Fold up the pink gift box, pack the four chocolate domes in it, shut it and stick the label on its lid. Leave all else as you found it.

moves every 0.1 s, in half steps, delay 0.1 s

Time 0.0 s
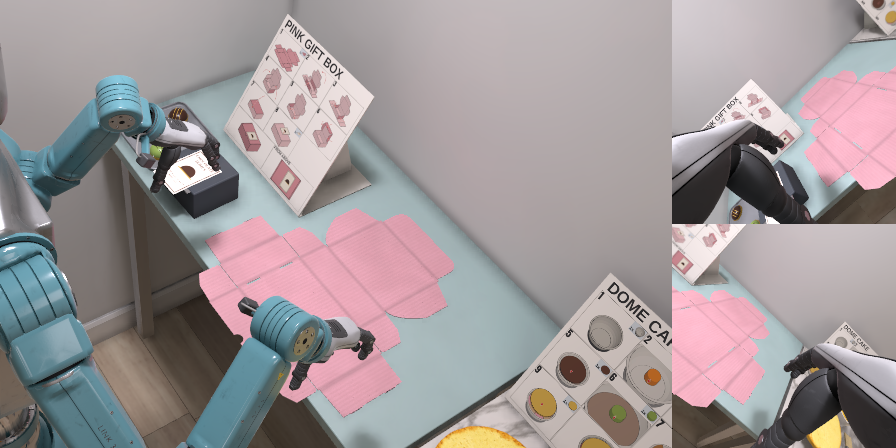C548 R527780427500600500581500559096t515488623i521606624m504606625e471767361 L463776518500600500419500441096t515512623i521394624m504394625e395782509

hold
B502496501
B507487504
B513474509
B519462513
B523453515
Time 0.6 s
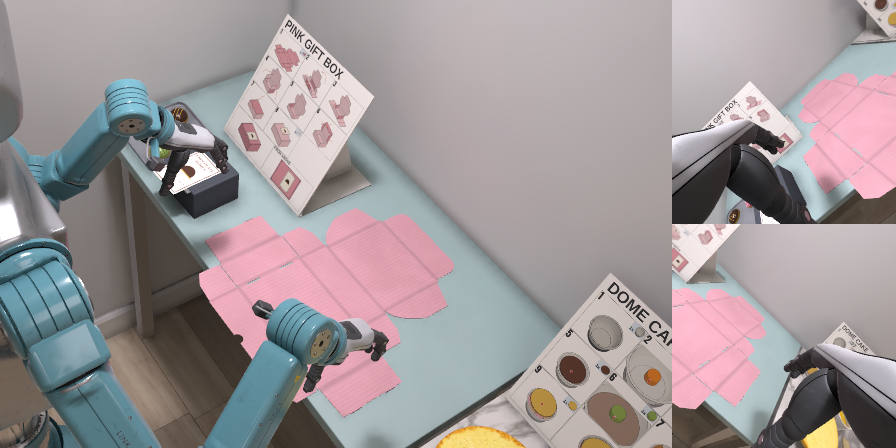C548 R535780426500600500580500560096t515488623i521606624m504606625e478767360 L468776515500600500420500440096t515512623i521394624m504394625e400782506

B526448517
B527447517
B525450517
B522455515
B518464512
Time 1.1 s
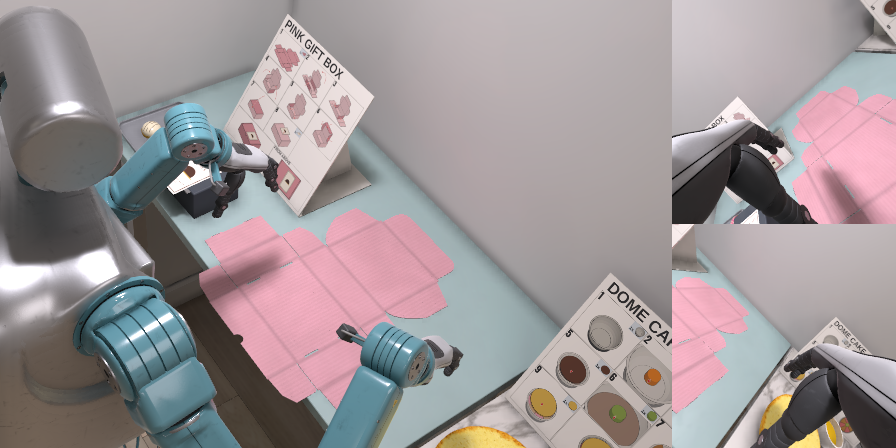C548 R564780421500600500576500565096t515488623i521606624m504606625e510767352 L492776506500600500424500435096t515512623i521394624m504394625e423782493

B513475508
B506489504
hold
hold
hold
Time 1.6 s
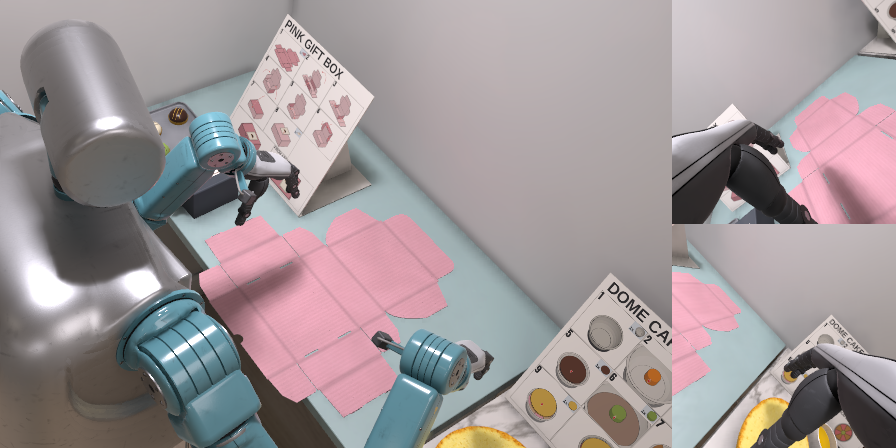C548 R573780420500600500575500567096t515488623i521606624m504606625e524767349 L499776504500600500425500433096t515512623i521394624m504394625e433782488

hold
hold
hold
R489518550509502495500t500501500i500499500m500499500 L526520535503514490500t500499500i500501500m500501500e468500551
R483536601517504488500t500506501i500494501m500493500 L556542571504530478500t500494501i500506501m500507500e436494602
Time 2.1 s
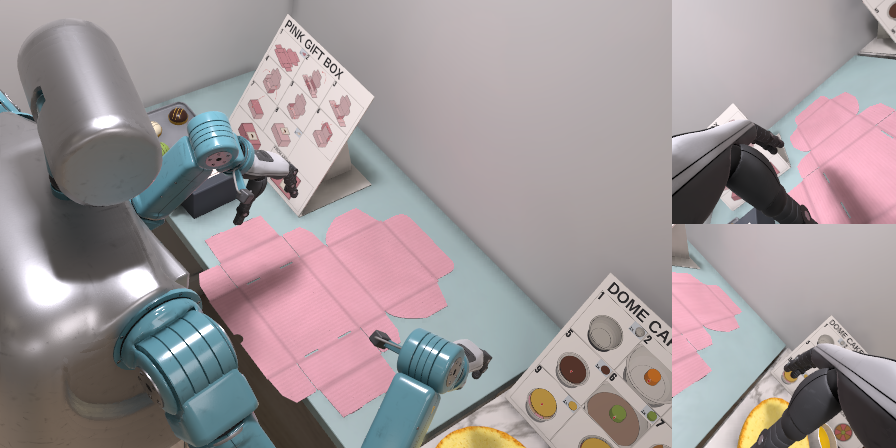C548 R573780421501600501575499566096t515488623i521606624m504606625e524767349 L500777504501600500425501434096t515512623i521394624m504394625e433782489

R477542628521504483500t500512501i500489501m500488500 L566554594505536474500t500489501i500511501m500512500e425484614
R477542628523504483500t500515501i500486501m500488500 L565552593504538472500t500485501i500514501m500512500e436482582
R477542624525504484500t500513500i500488500m500488500 L566550589505538471500t500487500i500512500m500512500
R477544624523504483500t500512500i500489500m500488500 L567552587505538471500t500488500i500511500m500512500
R476546626523504483500t500513500i500489500m500488500 L568554593506538469500t500487500i500511500m500512500
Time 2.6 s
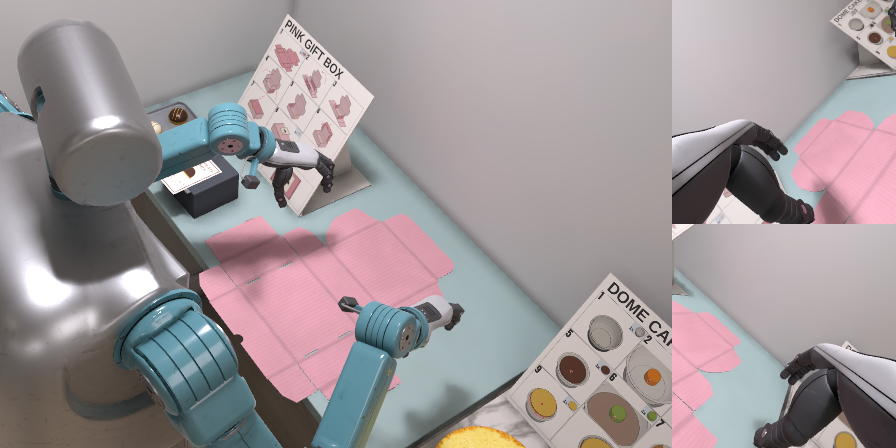C548 R568791454514597520576476561068t515506624i521588626m504590625e517780367 L518790527523597501410522462069t515495624i521412626m504410625e419778510

R477542618522504484500t500506500i500490500m500489500 L563550589505534471500t500494500i500510500m500511500
R485526575513502490500t500504500i500495500m500495500 L538530559503520480500t500496500i500505500m500505500
R495510526t500503500i500497500m500497500 L513510525t500497500i500503500m500503500
Ri500497500 Lt500499500i500502500
Rt501512499i500491499m500495499 Lt500490499i500508499m500505499
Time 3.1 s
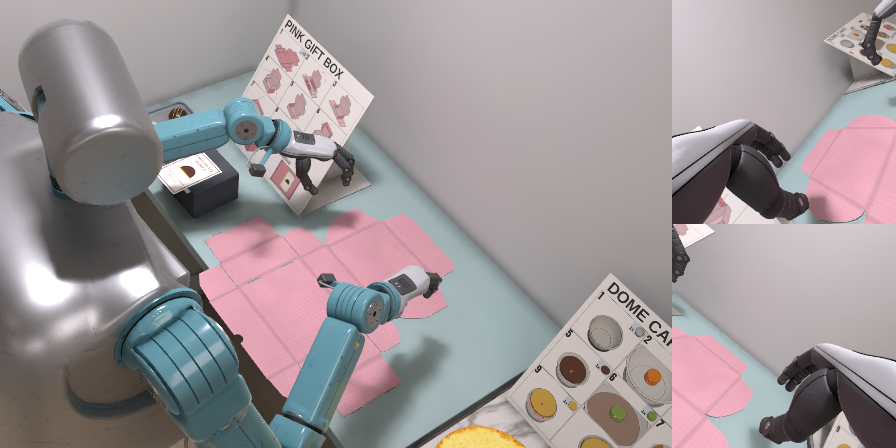C548 R564798474524592530574463556047t515516624i521577626m504578625e507786382 L529798541538592497409537481047t515485624i521423626m504422625e420772518

Rt500502500i500499500m500499500 Lt500499500i500501500m500501500
Rt500498500i500503500 Li500498500
R501506498 L501504498
R508528493 L507528501
R516554489 L512554501
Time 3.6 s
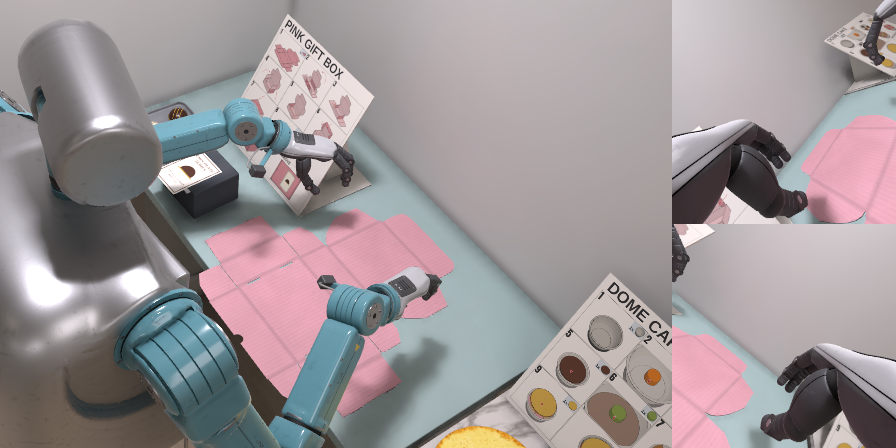C548 R564799474524592530574463556044t515518624i521576625m504576625e507786382 L529799541539592497409537481044t515483624i521424625m504424625e420772518

R518568486502502501500 L515568504
R518568486 L515570504
R518568486 L515568504
R518566486 L515566504
R514558488 L510558503
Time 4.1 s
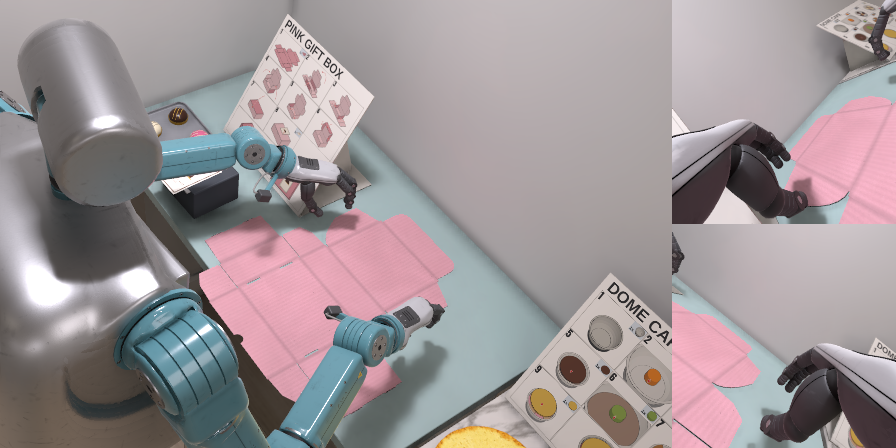C548 R569816470523592531575463555045t515517624i521577625m504577625e505787379 L533816542538592497409537481045t515483624i521424625m504424625e425773515

R509548492 L506548502
R505536496 L504534501
R501526498 L502524501
R500514500 L500514500
hold
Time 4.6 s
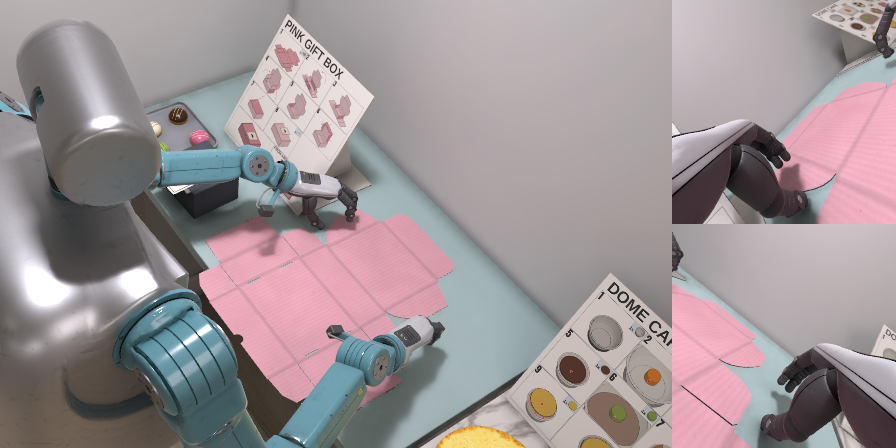C548 R571825469524592531574462555043t515518624i521577625m504577625e503787379 L534825542539592497409538481044t516482624i521424625m504424625e431771513

hold
R498508503498500499500t500497501 L504510495t499502500
R493506502t499496501 L506508489
R484504505 L508508476
R475504506t501494501 L508508466t500502501
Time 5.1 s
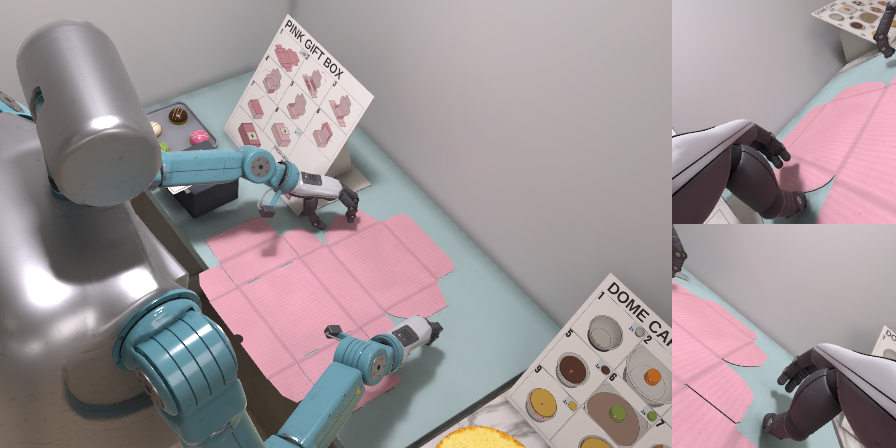C548 R570825469524592530574462556041t514520624i521577625m504577625e503787379 L535825542538592498409537481044t514482624i521424625m504424625e431771513

R474506505t501493501 L504508462
R475506503t502493500 L497506468
R476506499t502492500 L490506477t502505501
R475506496 L481506485t503506501
R467506490t501492501 L469506488t503507501
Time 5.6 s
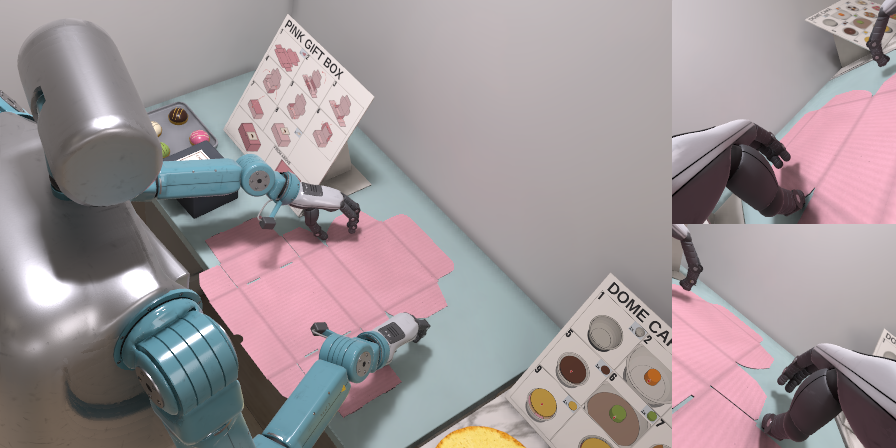C548 R564825470524592531574462555043t515519624i521577625m504577625e498789379 L535825535539592498409538481042t514480624i521424625m504424625e429775510

R458506485t501492501 L458506485500502500500
R452506483t501491501e466504476 L454508485t501507500
R454506485e475502473 L454508485t500508500
R460506487499502502500e484500472 L458508485
R464508487e483500479 L464508487
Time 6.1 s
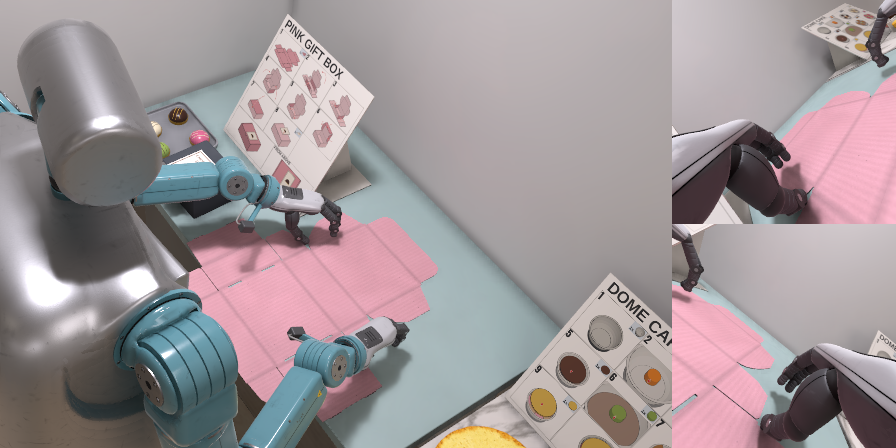C548 R554825466524592531574462555044t516518624i521577625m504577625e491790374 L525825531539592497409538482043t516481624i521424625m504424625e418780508

R473508489t500491500 L472508491t499509500
R481506493 L479506494
R491502495 L487502500
R500492497500500500500 L494494505t499508501
R506474499t499493501 L498474509
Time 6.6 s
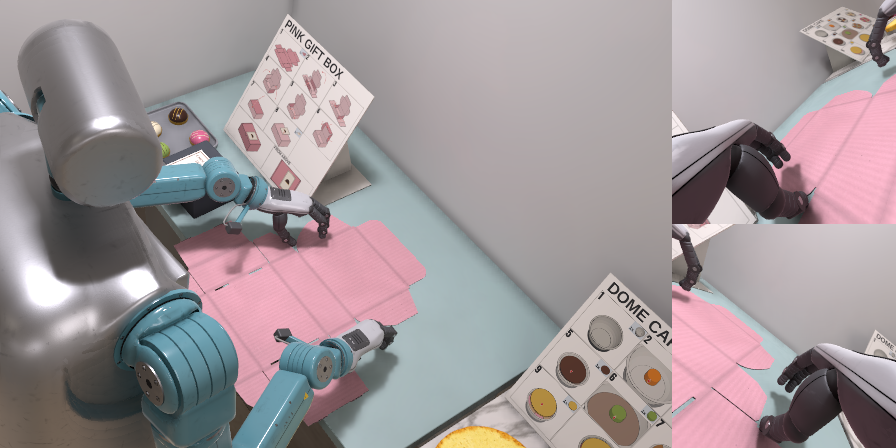C548 R549825464524592530575463555047t516515624i521577625m504577625e488790371 L520825530539592497409538482046t516485624i521424625m504424625e412782508

R508456499t499497500 L500456510t499504500
R506464499t499505500 L501466506t500496500
Rt500507500 Lt500494500
Rt500506500 L500498500t500494500
hold
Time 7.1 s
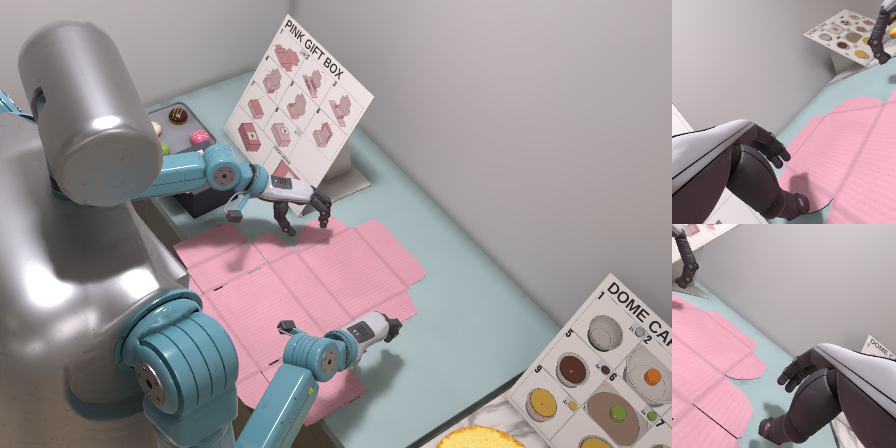C548 R550818464524592530575463555047t515514625i521577625m504577625e490789370 L520818531539592497409538482047t515486625i521424625m504424625e411781509

hold
R509492502506504525500t500505500i500497500m500497500 L485502463521504506500t500505500i500494500m500494500
R515486504512510550500t500508498i500495499m500497499 L468504427543508510500t500511500i500488500m500488500
R518480503515512562500t500502500i500498500m500498500 L460504411553510510500t500516500i500484500m500484500
R513482503515512562500t500506499i500496499m500498499 L460502414553508510500t500515500i500486500m500486500
